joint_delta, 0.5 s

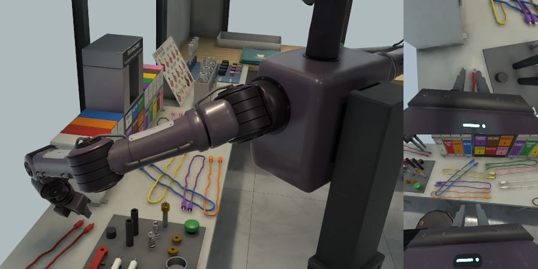R joints 57 100 -70 123 -38 15 68, 440 -300 1026, 43 51 -75, 77 -64 0, 24. L joints 54 60 -75 64 -52 24 26, 539 362 834, 23 -53 -82, -91 -41 0, 24. Torso joints 783. Base. Camera -462 821 1620, 66 -61 -44, -66 -75 5

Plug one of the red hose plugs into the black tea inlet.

R500499500500500500500500 L486466489444522511476540 B500500500
